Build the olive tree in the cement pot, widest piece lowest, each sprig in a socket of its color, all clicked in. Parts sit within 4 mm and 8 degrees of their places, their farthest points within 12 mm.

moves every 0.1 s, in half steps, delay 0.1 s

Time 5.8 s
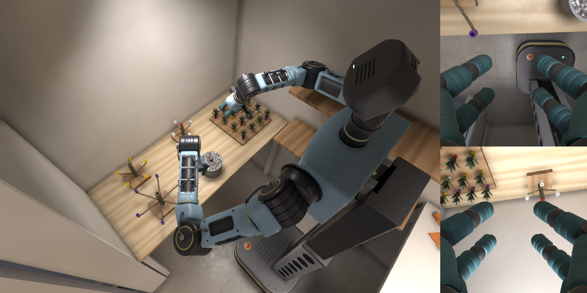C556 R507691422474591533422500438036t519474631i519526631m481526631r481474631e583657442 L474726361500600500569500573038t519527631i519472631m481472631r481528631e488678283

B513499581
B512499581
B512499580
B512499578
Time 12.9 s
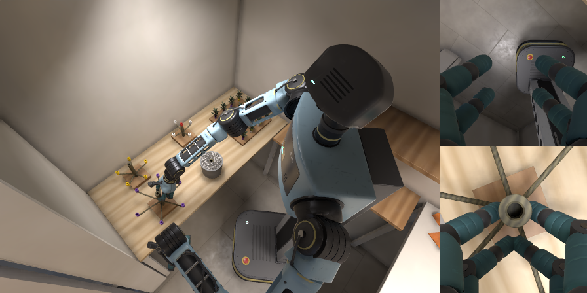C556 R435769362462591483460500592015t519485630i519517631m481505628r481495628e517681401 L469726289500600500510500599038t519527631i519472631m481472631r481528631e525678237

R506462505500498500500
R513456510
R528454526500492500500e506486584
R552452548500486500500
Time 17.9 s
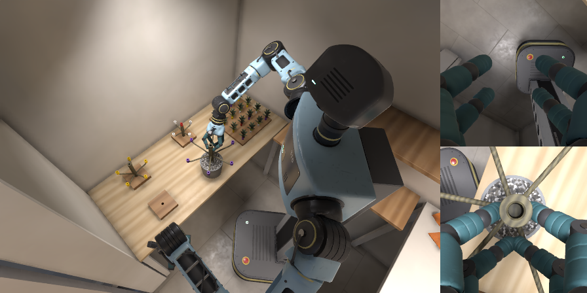C556 R494745416482591462408498538015t519485630i519517631m481505628r481495628e561653466 L469726289500600500510500599038t519527631i519472631m481472631r481528631e525678237

hold
R502510499
R502522499
R502530499t500529484i500455465
R503530500
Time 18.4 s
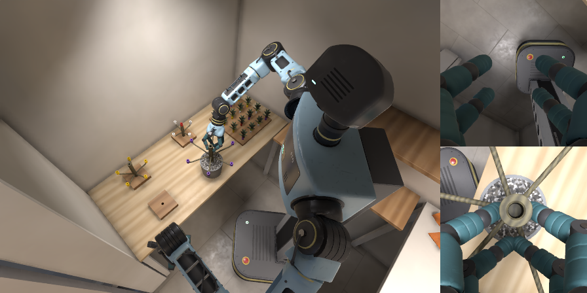C556 R494748415482591462408498538015t519485630i519517631m481505628r481495628e560655466 L469726289500600500510500599038t519527631i519472631m481472631r481528631e525678237

R503528500
R502530499
R502530499502502499500t500530482i500456468
hold
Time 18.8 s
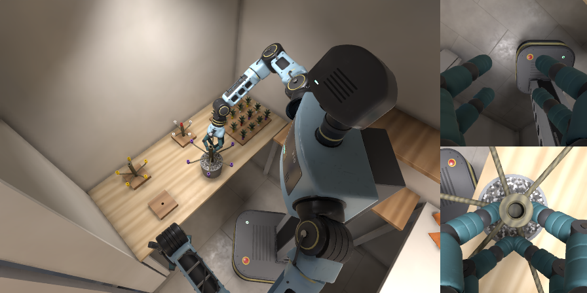C556 R494749416481590461408497538015t519486629i519517630m481505628r481495628e560655465 L470725289500600500510500599038t519527631i519472631m481472631r481528631e525678237

R502518499
R502506499
R502498499
R502490499
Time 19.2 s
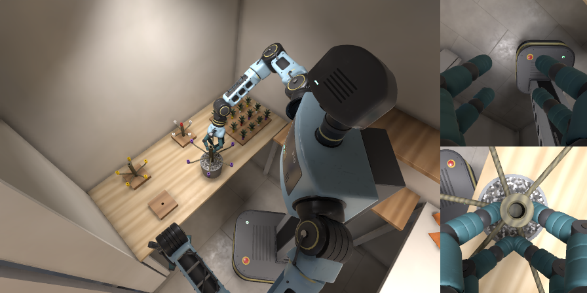C556 R494749416481590461408497539015t519486629i519517630m481505628r481495628e560655465 L470726289500600500510500599038t519527631i519472631m481472631r481528631e525678237

R502490499
hold
hold
hold
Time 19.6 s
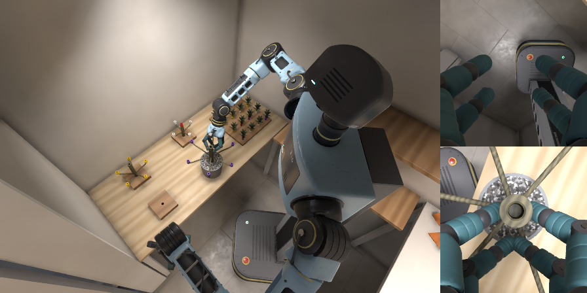C556 R494748416482591462408498539015t519485629i519517630m481505628r481495628e561655466 L469726289500600500510500599038t519527631i519472631m481472631r481528631e525678237

R500496497499500498500t500523489i500464479m500473481r500527481
R500498497498500497500t500508497i500486495m500490495r500510495
Rt500499500i500501500m500501500r500499500
R500498497498500497500t500497500i500503500m500503500r500497500
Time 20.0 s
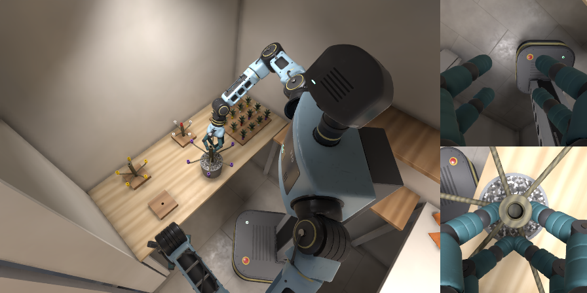C556 R494748416483591462408499539018t518484630i519518631m481506628r481494628e560655465 L469726289500600500510500599038t519527631i519472631m481472631r481528631e525678237

Rt500496500i500505500m500505500r500495500
R502498499t500489501i500510500m500515502r500485502
R505488504t500488501i500508500m500516502r500484502
R506472508t500494501i500503500m500514502r500486502
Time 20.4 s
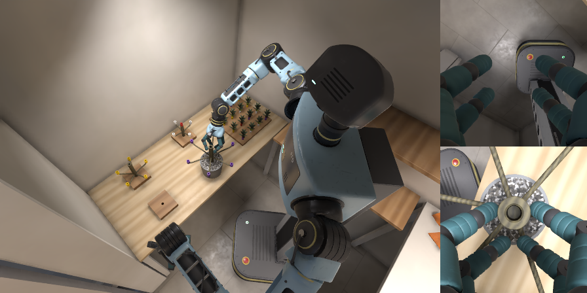C556 R494748415484591461408500539031t518477630i519524631m481514629r481486629e560655465 L469726289500600500510500599038t519527631i519472631m481472631r481528631e525678237

R510448513t500495500i500505500m500514501r500486501
R512432519t500497500m500510501r500490501
R514438522502500499500
R521456527506500498500
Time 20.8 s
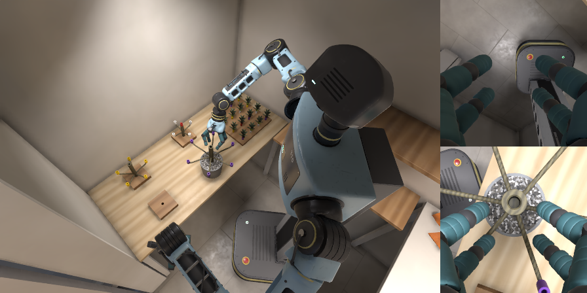C556 R495740418484591461408500539043t518470631i519529631m481529631r481471631e563651467 L469726289500600500510500599038t519527631i519472631m481472631r481528631e525678237

R535484546511500494500
R551508566518500491500i500501500
R566526585526500488500
R573534598532500486500
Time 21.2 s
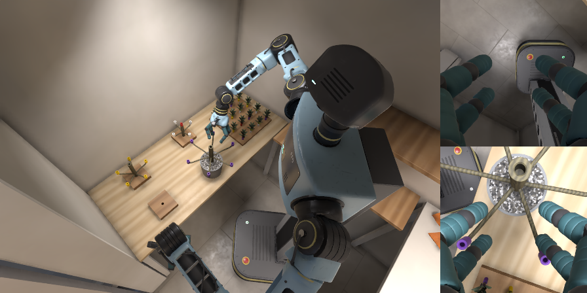C556 R502738428487594469408500539045t518469631i519531631m481531631r481469631e570646468 L469726289500600500510500599038t519527631i519472631m481472631r481528631e525678237

R578538604536500485500
R578540607539500482500
R578542607541500481500
R576542608544500481500
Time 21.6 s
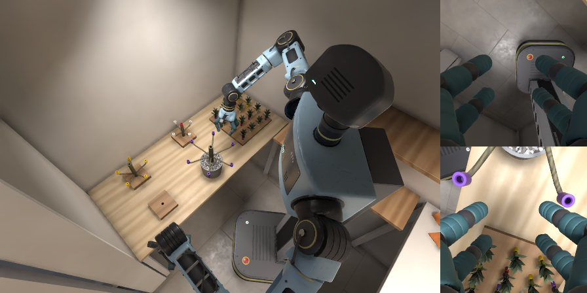C556 R514745445495599489408500539046t518469631i519531631m481531631r481469631e574643468 L469726289500600500510500599038t519527631i519472631m481472631r481528631e525678237

R574544609544500481500
R573544608544500481500
R576544608544500481500
R576544605542500483500
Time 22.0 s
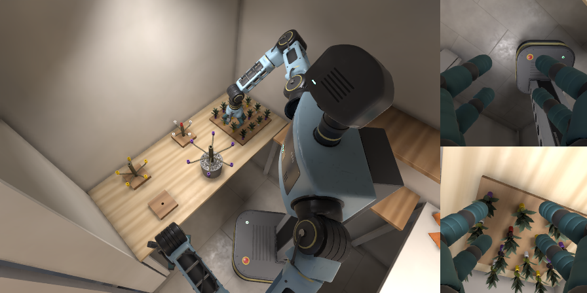C556 R525752463505599512408500539046t518469631i519531631m481531631r481469631e575643468 L469726289500600500510500599038t519527631i519472631m481472631r481528631e525678237

R581544604539500482500
R581544602538500483500
R578538594533500484500
R572534583527500489500
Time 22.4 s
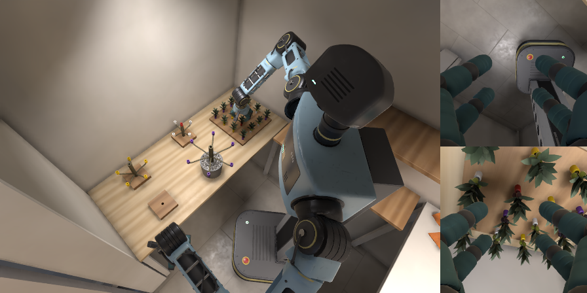C556 R537759480514594532408500539046t518469631i519531631m481531631r481469631e574645468 L469726289500600500510500599038t519527631i519472631m481472631r481528631e525678237

R557524564518498494500
R541516544
R527508525
R513504510502500499500
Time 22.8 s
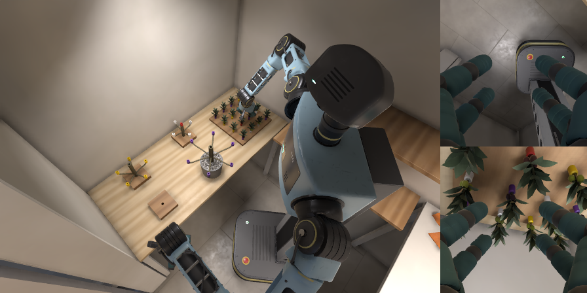C556 R545762490516591539408500538046t518469631i519531631m481531631r481469631e574646468 L469726289500600500510500599038t519527631i519472631m481472631r481528631e525678237

R505500504
hold
hold
hold
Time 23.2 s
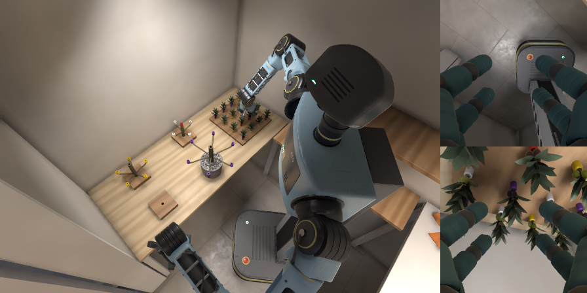C556 R545763490516591539408500539046t518469631i519531631m481531631r481469631e574646468 L469726289500600500510500599038t519527631i519472631m481472631r481528631e525678237

R506506508
R512512519
R517522532
R521530540
R523540543
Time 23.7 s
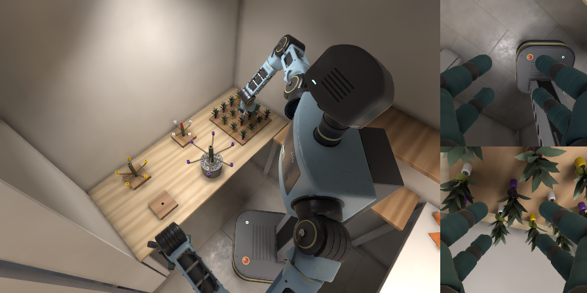C556 R546764493516591539408500539046t518469631i519531631m481531631r481469631e574647468 L469726289500600500510500599038t519527631i519472631m481472631r481528631e525678237

R521546540
R518552529
R512558519
R506562508
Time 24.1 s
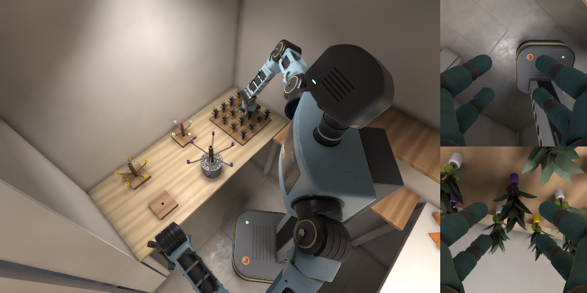C556 R549773500517591539408500539046t518469631i519531631m481531631r481469631e570655466 L469726289500600500510500599038t519527631i519472631m481472631r481528631e525678237

R504564505
R505562509
R509558515
R512548519
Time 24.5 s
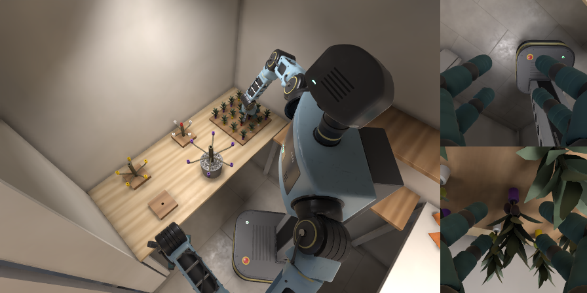C556 R550782501517591539408500539046t518469631i519531631m481531631r481469631e567662464 L469726289500600500510500599038t519527631i519472631m481472631r481528631e525678237

R510534520501500502500t500505500i500495500m500495500r500505500
R508520514
R506510508m500495500
Rt500505500i500495500m500495500r500505500
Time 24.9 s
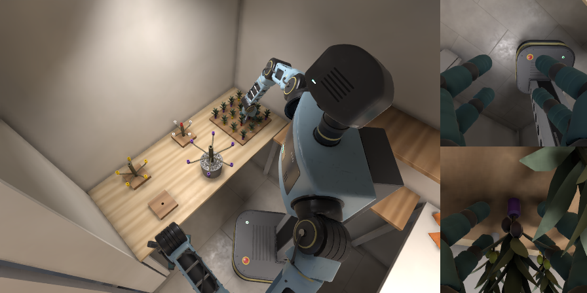C556 R551789504516591539408500539040t518472631i519528631m481528631r481472631e565669461 L469726289500600500510500599038t519527631i519472631m481472631r481528631e525678237

Rt500505500i500495500m500495500r500505500
Rt500505500i500495500m500495500r500505500
Rt500505500i500495500m500495500r500505500
Rt500505500i500495500m500495500r500505500
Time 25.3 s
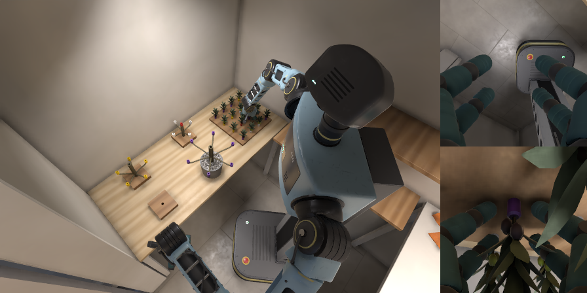C556 R552789505516591539408500539028t518478631i519523631m481522631r481478631e565670461 L469726289500600500510500599038t519527631i519472631m481472631r481528631e525678237

Rt500505500i500495500m500495500r500505500
Rt500505500i500495500m500495500r500505500
Rt500505500i500495500m500495500r500505500
Rt500505500i500495500m500495500r500505500
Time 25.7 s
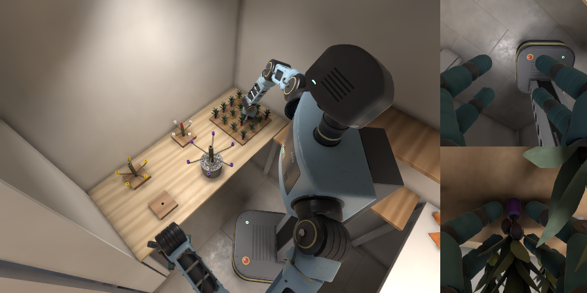C556 R552789505516591539408500539017t518484631i519517631m481517631r481483631e565670461 L469726289500600500510500599038t519527631i519472631m481472631r481528631e525678237

Rt500505500i500495500m500495500r500505500
Ri500495500m500495500r500505500
Rt500502499i500496499m500496499r500504499
Rt500508496i500486494m500488494r500512494
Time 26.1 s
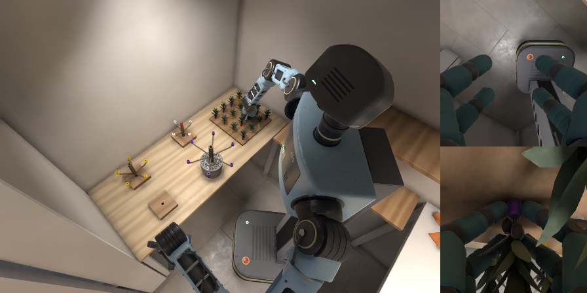C556 R552789505516591539408500539010t518488631i519514632m481511631r481489631e565669461 L469726289500600500510500599038t519527631i519472631m481472631r481528631e525678237

R502500499t500514493i500477488m500481489r500519489
R502498499t500510496i500484493m500488494r500512494
R502484499t500505498i500490496m500496499r500504499
R500466497t500505498m500497499r500503499
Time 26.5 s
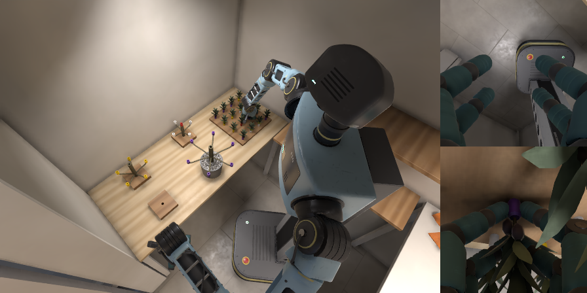C556 R552789505516591539408500539007t518489630i519512631m481506628r481494628e565669461 L469726289500600500510500599038t519527631i519472631m481472631r481528631e525678237

R500440497500502500500m500496498
R498416494500504500500r500504498
R489392483500512500500t500507497i500488495m500493497r500507497
R476378466500522500500t500509496i500485493m500491495r500509495
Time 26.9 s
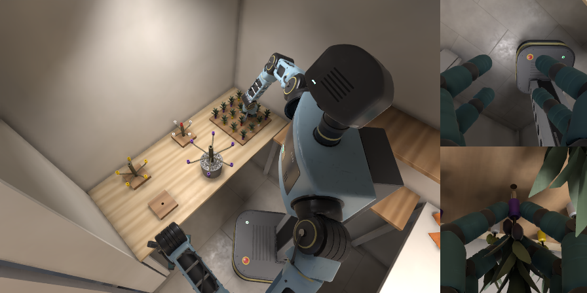C556 R551782505516591539408500539007t518489630i519512631m481506629r481494629e568662464 L469726289500600500510500599038t519527631i519472631m481472631r481528631e525678237

R457378447500528500500t500511495i500483492m500489494r500512494
R440386432500534500500t500512494i500480490m500486492r500514492
R427400422500536500500t500513494i500478489m500485491r500515491
R417412415499538498500t500514494i500477488m500484491r500516491
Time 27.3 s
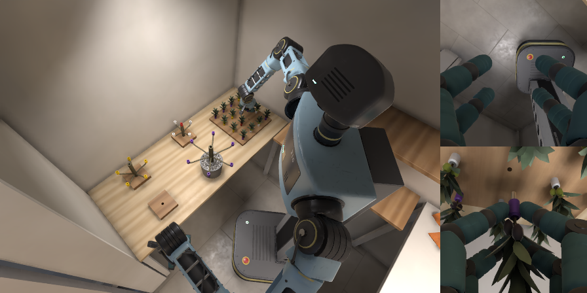C556 R546763498521591537414499551006t518490630i519512630m481506628r481494628e573648468 L469726289500600500510500599038t519527631i519472631m481472631r481528631e525678237

R409424409499536498500m500483491r500517491
R405434404499536498500
R403442398500532500500
R402450396500528500500
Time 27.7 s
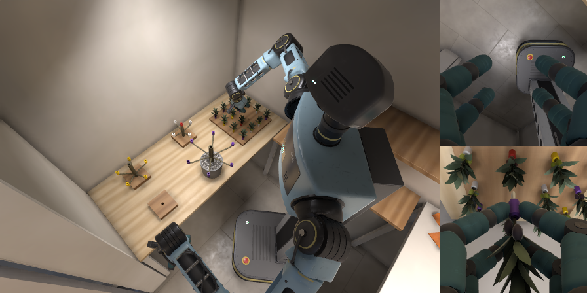C556 R533751484528591532426500567004t518491630i519511630m481505628r481495628e571647468 L469726289500600500510500599038t519527631i519472631m481472631r481528631e525678237

R401456392e437538491
R401458392
R401460392500504500500
R404462392
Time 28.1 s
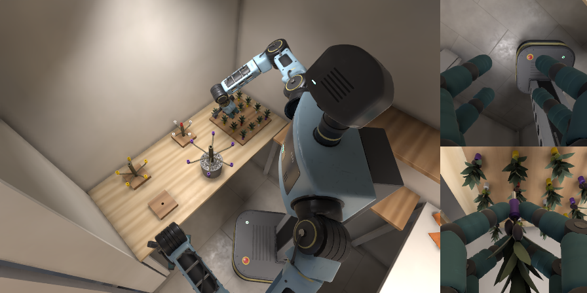C556 R515743465532591528434500575004t518491630i519511630m481505628r481495628e560654466 L469726289500600500510500599038t519527631i519472631m481472631r481528631e525678237

R410466397t500512495i500479489m500486492r500515492
R422470406t500507497i500487494m500493496r500508496
R441476427t500504498i500490496m500496498r500504498
R458482446
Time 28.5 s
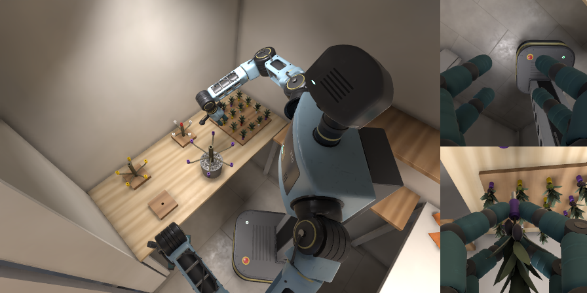C556 R503738451532591528435500576005t518490630i519511630m481506628r481495628e551659462 L469726289500600500510500599038t519527631i519472631m481472631r481528631e525678237

R477490470t500505498
Ri500491496
hold
hold
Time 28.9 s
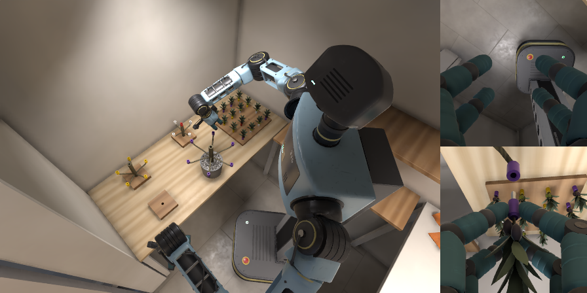C556 R497736444532591528435500576006t518489630i519511630m481506628r481494629e546661460 L469726289500600500510500599038t519527631i519472631m481472631r481528631e525678237

hold
R502512499
R502526499
R502532499
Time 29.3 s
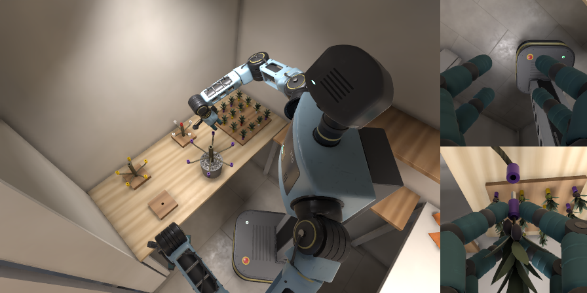C556 R497737444532591528435500576006t518489630i519512630m481506628r481494629e545661459 L469726289500600500510500599038t519527631i519472631m481472631r481528631e525678237

R502532499
R503530498
R504526499
R503524500
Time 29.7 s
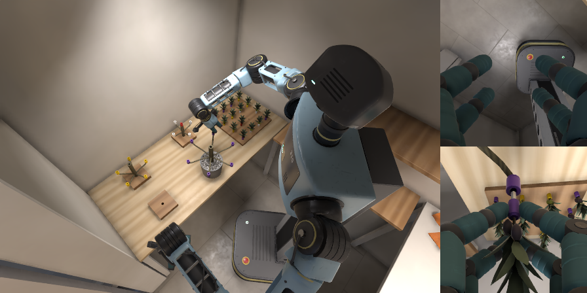C556 R497743444532591528435500576006t518489630i519512630m481506628r481494629e544664458 L469726289500600500510500599038t519527631i519472631m481472631r481528631e525678237

R502522499
R502520499
R502518499
R502512499
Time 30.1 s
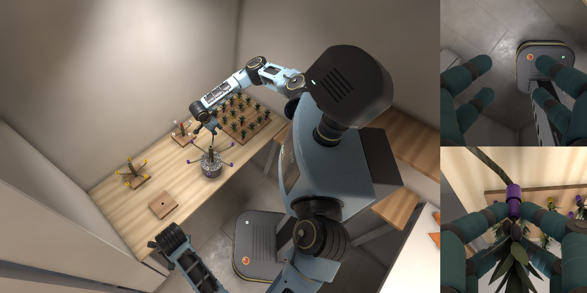C556 R497746444532591528435500576007t518489630i519512630m481506628r481494629e544665457 L469726289500600500510500599038t519527631i519472631m481472631r481528631e525678237

Rt500508498i500487495m500493497r500507497
R503500500t500509496i500484493m500490495r500510495
R503492500t500511496i500482492m500488494r500512494
Rt500512495i500479490m500486493r500514493
